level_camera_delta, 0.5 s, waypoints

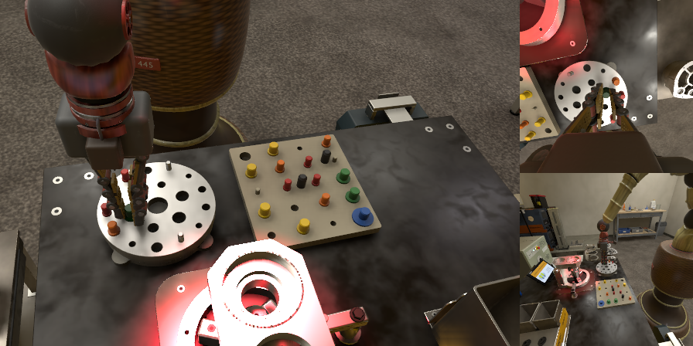R -137 490 346, 0 100 0, -99 0 -11, 13. Base. Camera 547, 6 76 65, 100 -8 0

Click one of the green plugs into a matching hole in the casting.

R500499500500500500515
